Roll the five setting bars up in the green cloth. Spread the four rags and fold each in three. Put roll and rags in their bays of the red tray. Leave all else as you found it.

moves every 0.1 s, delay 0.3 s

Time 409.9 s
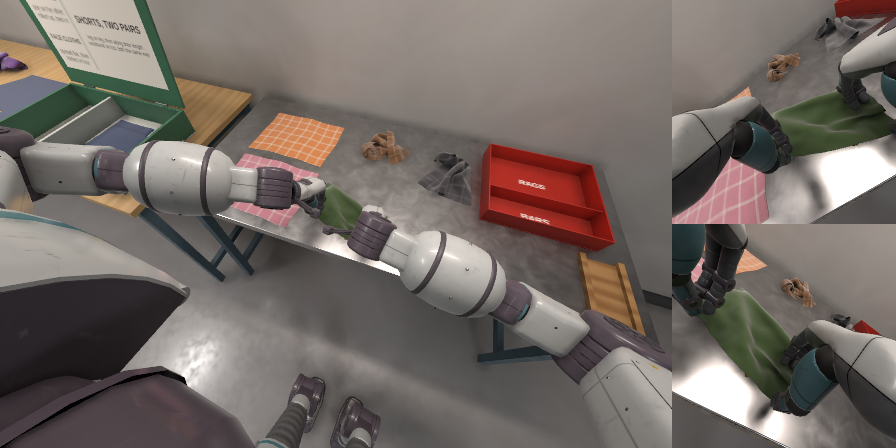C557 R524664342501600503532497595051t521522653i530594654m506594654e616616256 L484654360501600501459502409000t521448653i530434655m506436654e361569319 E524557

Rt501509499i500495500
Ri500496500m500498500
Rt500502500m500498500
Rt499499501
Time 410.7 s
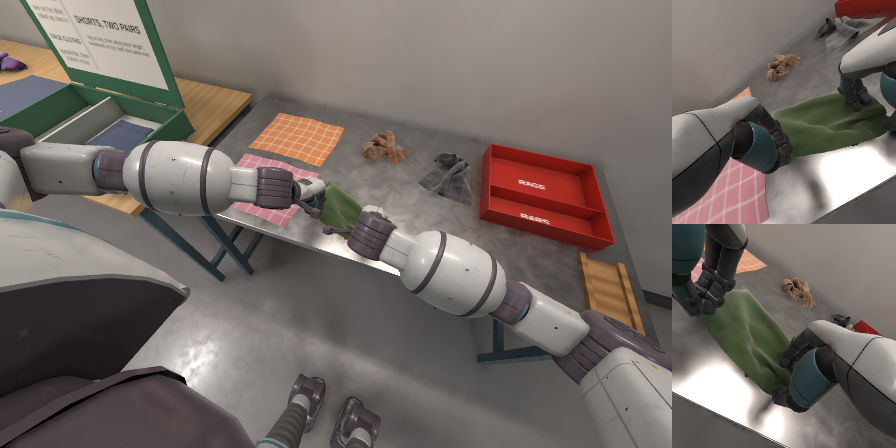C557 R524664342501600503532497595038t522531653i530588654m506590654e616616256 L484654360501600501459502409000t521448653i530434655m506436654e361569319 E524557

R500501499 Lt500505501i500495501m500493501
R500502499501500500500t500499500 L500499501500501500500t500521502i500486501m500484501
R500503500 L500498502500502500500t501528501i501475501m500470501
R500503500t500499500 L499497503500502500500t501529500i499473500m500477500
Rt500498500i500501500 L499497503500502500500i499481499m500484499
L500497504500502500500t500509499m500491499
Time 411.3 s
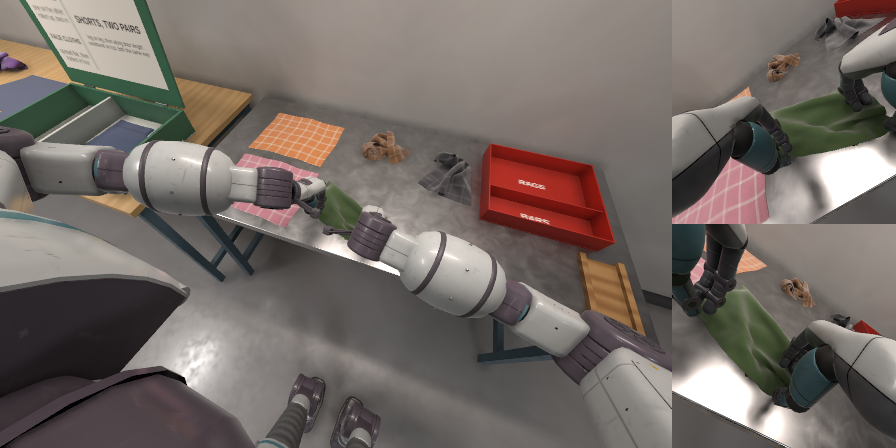C557 R524664342501600503532496595039t522529653i530588654m506589654e616616256 L484654360501600501459502409004t521453654i530429655m506430655e361569319 E524557

L500497504500502500500
Rm500499500 L500497504500503499500
Rt500500501 L499497504500503499500
Rt501510499i500494499m500497499 L499496504500503500500
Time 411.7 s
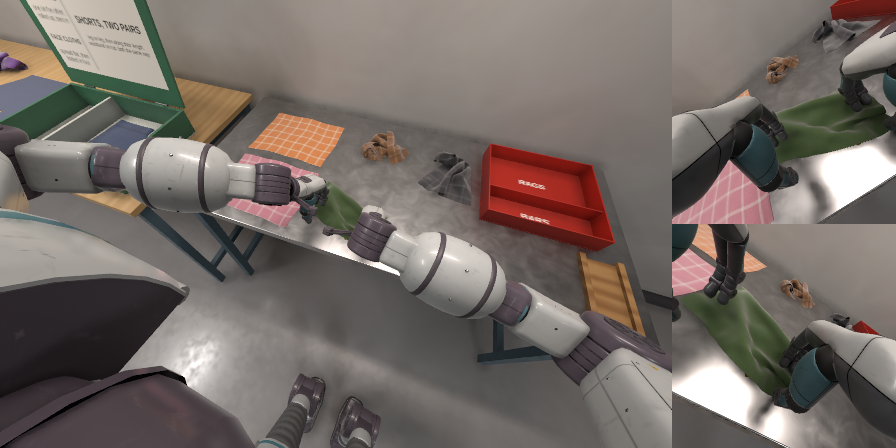C557 R524664342501600504532496595040t521529653i530589654m506589654e616617256 L484653361501600502456502410057t522481654i530403655m506405654e361568319 E524557

Rt502521495i500487497m500493498 L499496504500503500500
Rt503531491i500480495m500489497 L499496504500504500500
Rt502525492i500483496m500490498 L499496505501504500500
Ri500488498m500492499 L499496505501503500500
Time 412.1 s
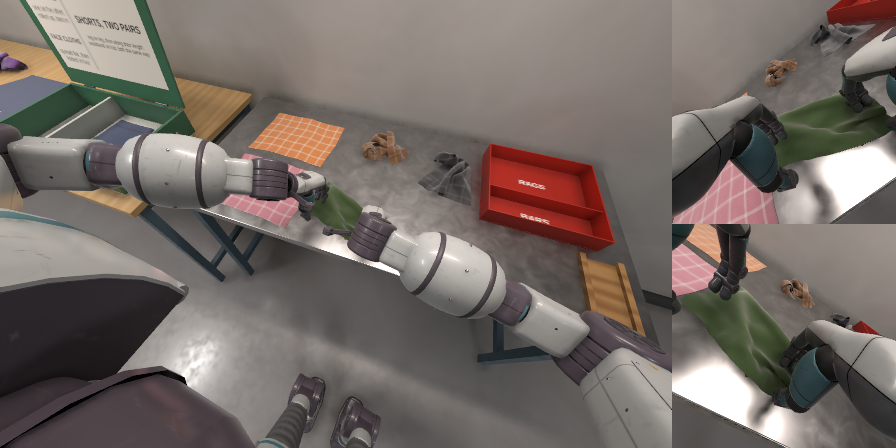C557 R524664342501600504532496595038t521530653i530588654m506588654e616617256 L483652363501600502453502412060t522482653i530402655m506402654e360566318 E524557

Ri499491498m500494499 L499496504500503500500
Rt501508498m500495500 L499496505500503499500
Rt500507498i499492498m500495500 L500496505500503499500
Rt501506499 L499496504500503500500
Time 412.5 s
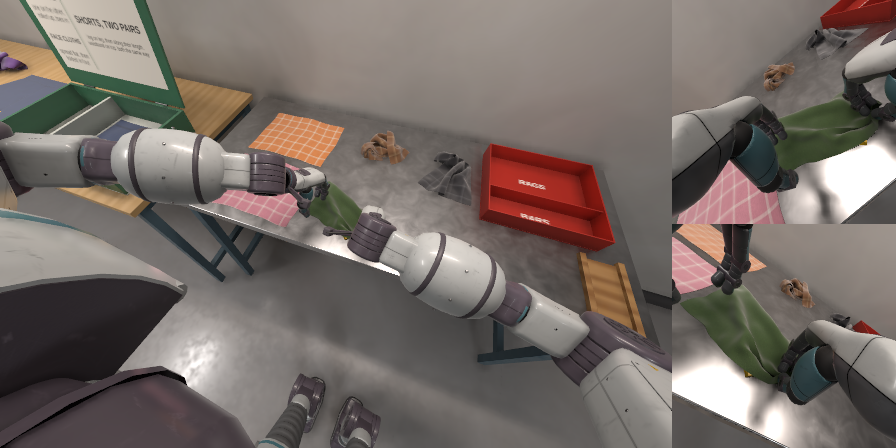C557 R524664342501600504532496595002t523554647i530574651m506578651e616617256 L483650364501600502448503414060t522482653i530402655m506402654e359564318 E524557

L499496504500504500500
Rt501507498i500491498m501495499 L499496504500503500500
Rt501509497i500490497 L500497504500503500500
Rt501511496i500489497m500494499 L500497504500503500500
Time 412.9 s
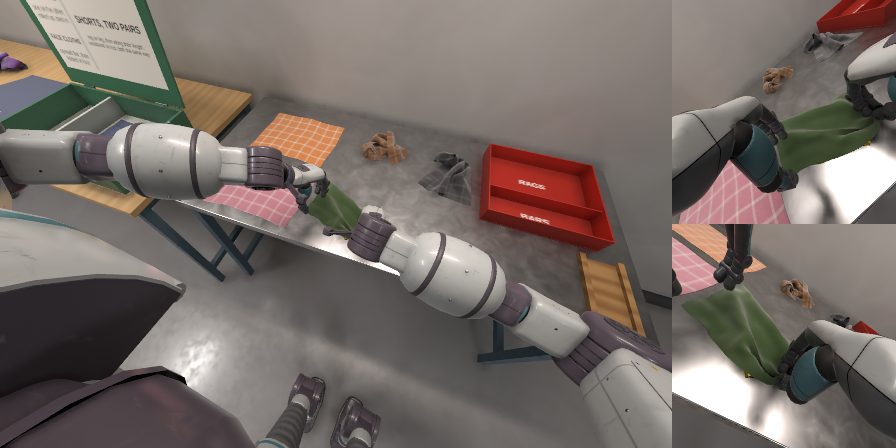C557 R524664342501600504532496595000t523554648i529573652m506574652e616617256 L483648366502600502444503417060t522482653i530402655m506402654e358563317 E524557

Rt502517494i500486495m500492498 L499497503500502500500
Rt502518492i500485494 L499497503500502500500
Rt502519492i500484494m501492497 L499498503500502500500
Rt502520492i500483494m501492497 L499498503500502500500
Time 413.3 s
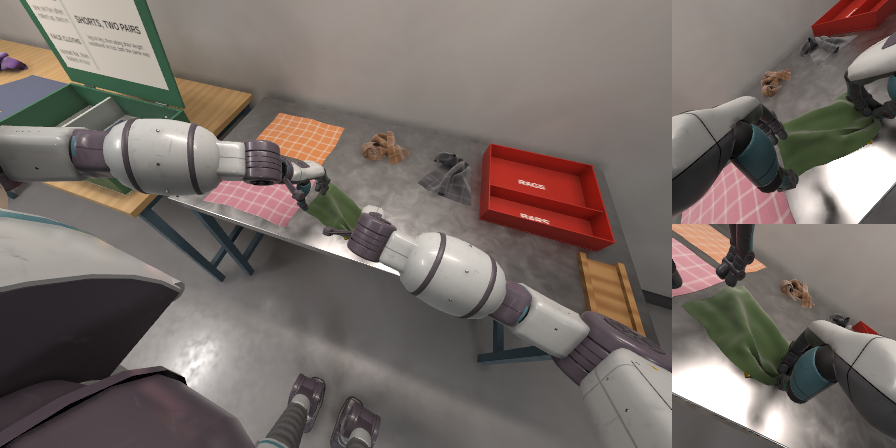C557 R524664342501600504532496595000t523553649i529572653m506573653e616617256 L482647368502600502440503420060t522482653i530402655m506402654e358561317 E524557

hold
Rt502520491i499482493m500492497 L500499501500501499500
Rt502521491i499481493m500492497
L500500501
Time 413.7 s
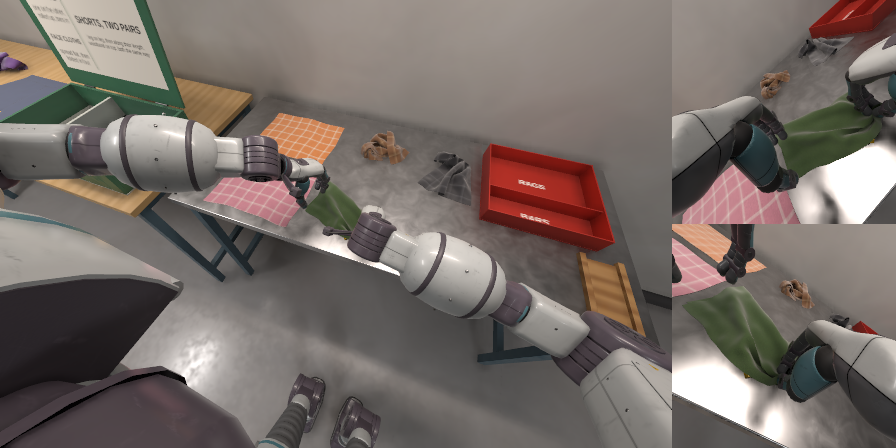C557 R524664342501600504532496595000t523554649i530572653m506570653e616616256 L482646369502600502438503421060t522482653i530402655m506402654e357561317 E524557

R500504500m500493497
Rt502522490i498481492m500493497
Rt502523490m501492497
hold
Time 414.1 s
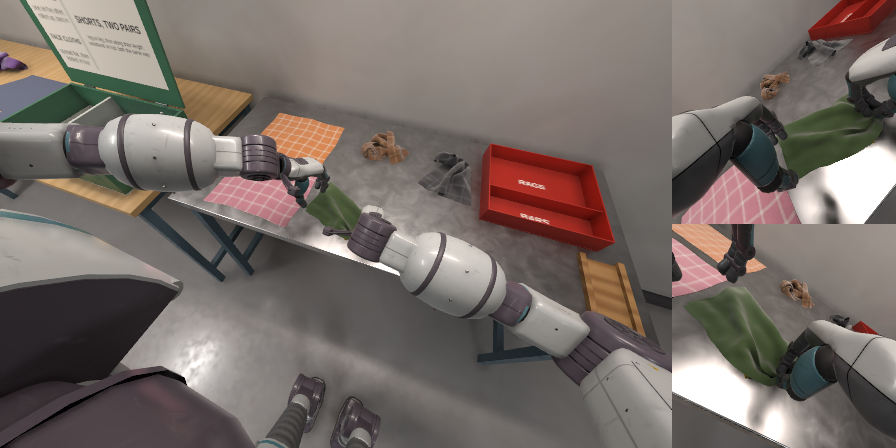C557 R524664342501600504532496595000t523554650i531571654m506568652e616617256 L482645369503600502437504422060t522482653i530402655m506402654e357560317 E524557

hold
Ri498480492
L501502502t500498500
L502506504500499500500t500494500i500503500m500501500
L504512506500497500500t500499500i500501500
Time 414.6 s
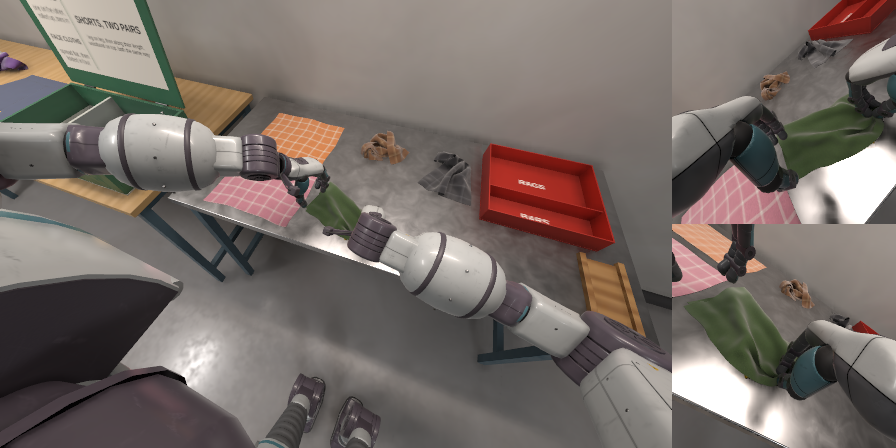C557 R524663342501600504532496595000t523554651i531571654m506567653e616617256 L482645369503600502437504422060t522482653i530402655m506402654e357560317 E524557

Rt503524489 L505516507500496500500t500498500i500501500
L505518508500496500500t500502500m500502500
L505518509501496500500
L504517508501497501500m500501500
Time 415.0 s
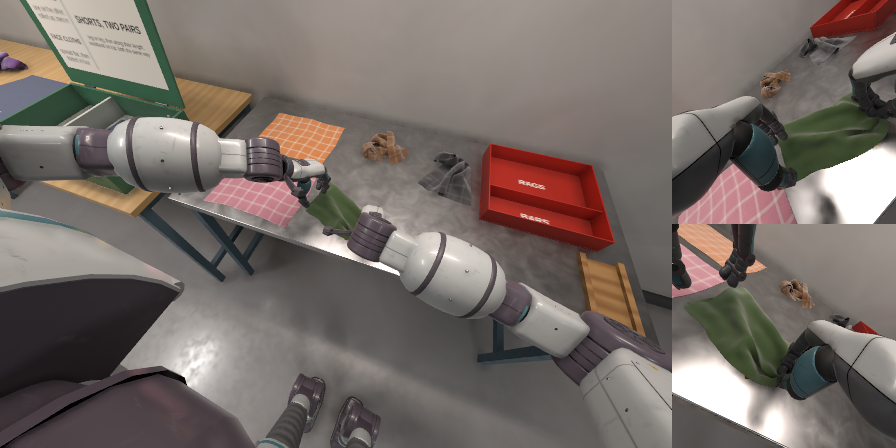C557 R524663342501600504532496595000t522554651i529571654m506567653e616617256 L483649371503600502440503420056t522479653i530404655m506402654e358562318 E524557

L504516506500498500500
L502514504500498500500e506505504
L500514501
L499518499
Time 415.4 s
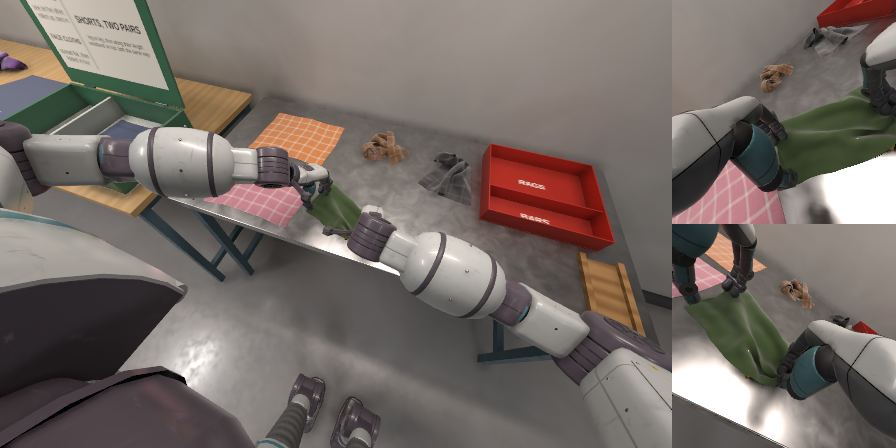C557 R524663342501600504532496595000t522554651i529571654m506567653e616617256 L485656374502600503443503418056t521480653i530403655m506404654e362567320 E524557

L498521499
L498524500
L498525499i501497502
Rm500492496 L497526499i501495503
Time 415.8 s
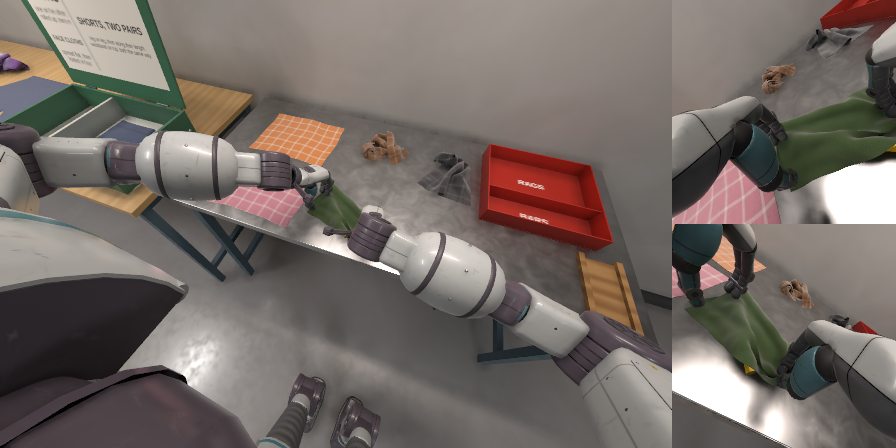C557 R524664343501600504532496595000t522554651i529571654m506567653e616617257 L486658376504600505445507417055t521480653i529406654m506404654e363569322 E524557

hold
Li500501500
Li500502499
hold
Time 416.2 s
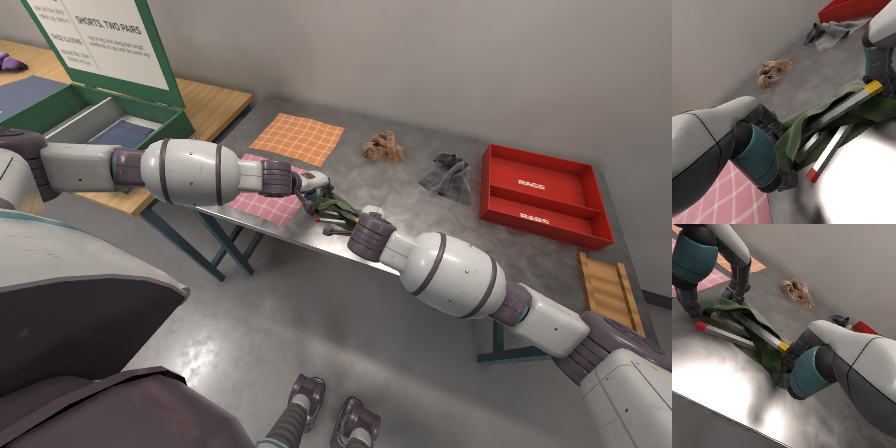C557 R524663342501600504532496595000t522554651i529571654m506567653e616617256 L485663375503600504445505417059t522481653i530402655m506404654e364571321 E524557

Lt499499500
hold
Lt498498500
hold
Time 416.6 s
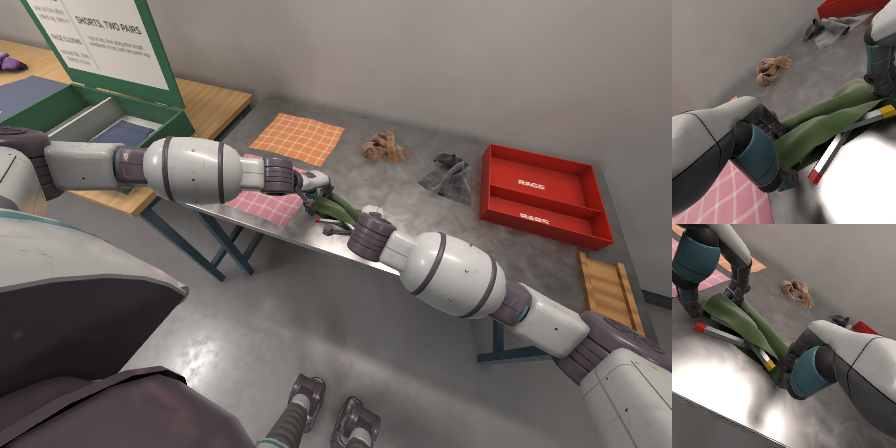C557 R524664342501600504532496595000t522554651i529571654m505567653e616617256 L485663375502600502445503417057t522481653i530404655m506404654e365571322 E524557

hold
hold
Lt498498500
hold
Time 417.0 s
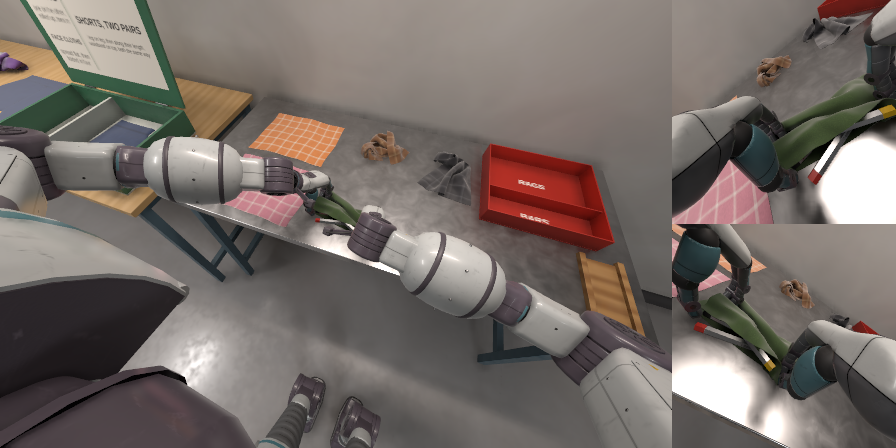C557 R524664342501600504532496595000t522554651i529571654m505567653e616617256 L485663375502600502445503417057t522481653i530404654m506404654e365571322 E524557

Lm500500501
Lt498497500
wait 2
Lt498498500
hold
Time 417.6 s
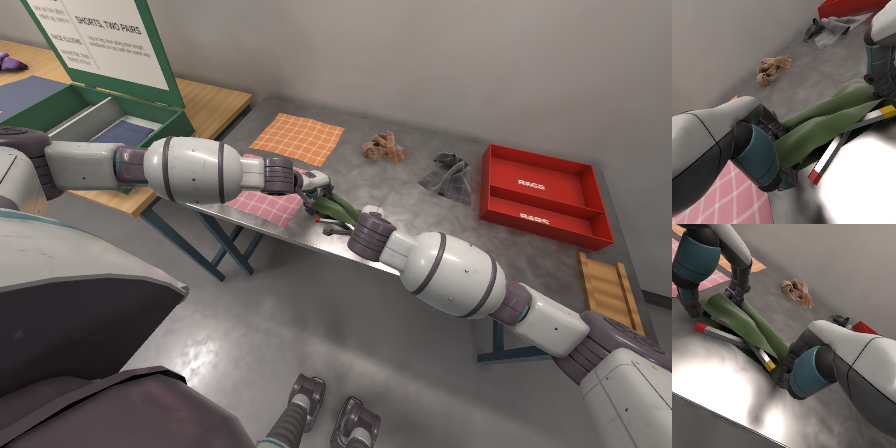C557 R524664342501600504532496595000t522554651i529571654m505567653e616617256 L485663375502600502445503417057t521480653i530404654m506404655e365571322 E524557

hold
hold
Lm500500499
hold
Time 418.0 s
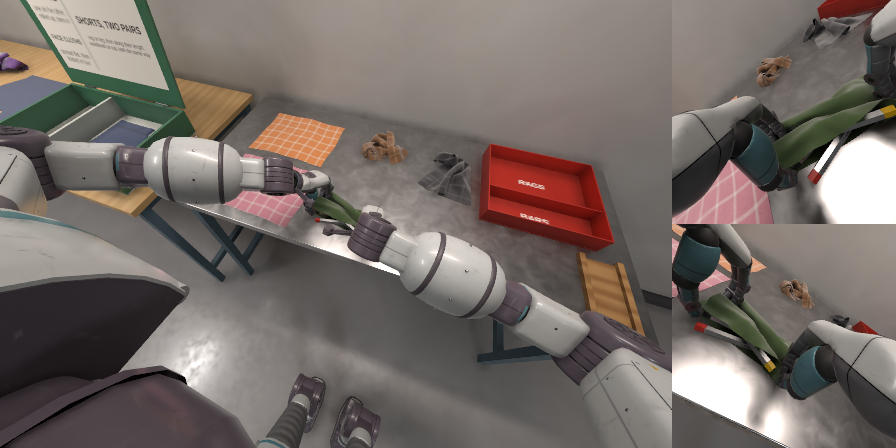C557 R524664342501600504532496595000t522554651i529571654m505567653e616617256 L485663375502600503445503417056t521480653i530404654m506404655e365571322 E524557

Lt499499500
hold
hold
hold
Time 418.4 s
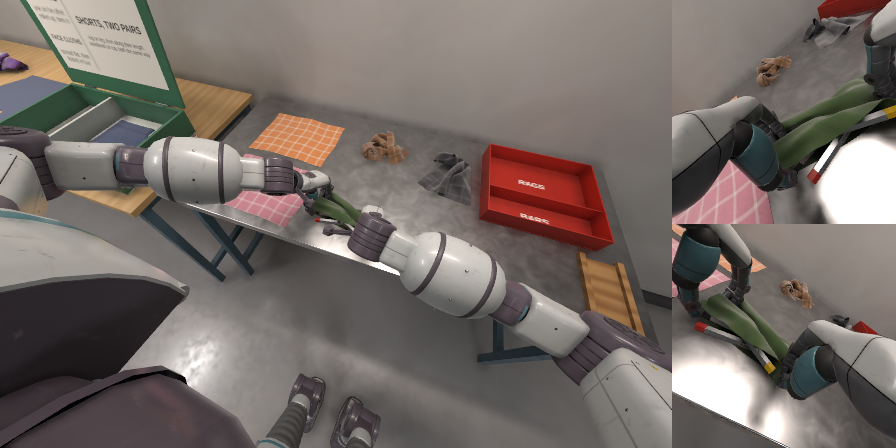C557 R524664342501600504532496595000t522554651i529571654m505567653e616617256 L485663375502600502445503417056t521480653i530404654m506404654e365571322 E524557

hold
hold
hold
hold
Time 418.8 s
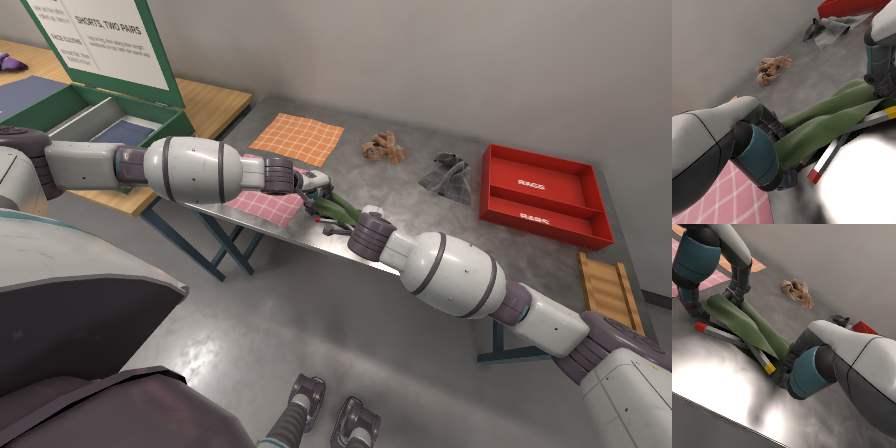C557 R524664342501600504532496595000t522554651i529571654m505567653e616617256 L485663375502600502445503417056t521480653i530404654m506404654e365571322 E524557

hold
Lt500500499
hold
hold
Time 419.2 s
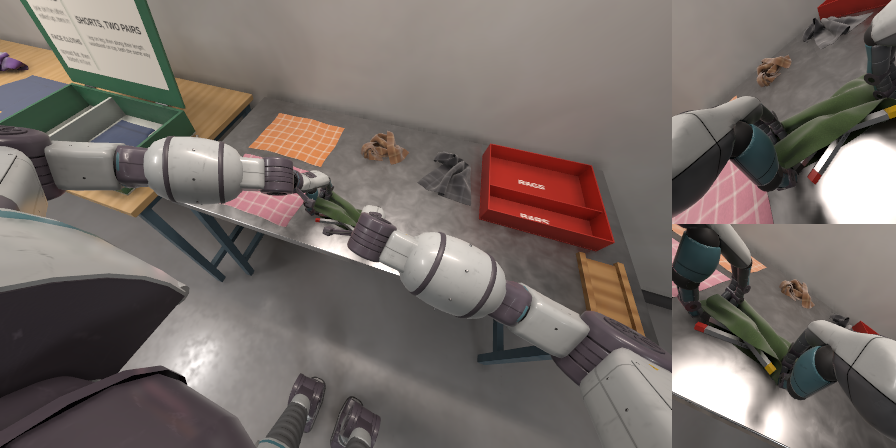C557 R524664342501600504532496595000t522554651i529571654m505567653e616617256 L485663375502600502445503417056t521480653i530404654m506404654e365571322 E524557

Lm500500501
Lt500499501
hold
hold
Lm500499500
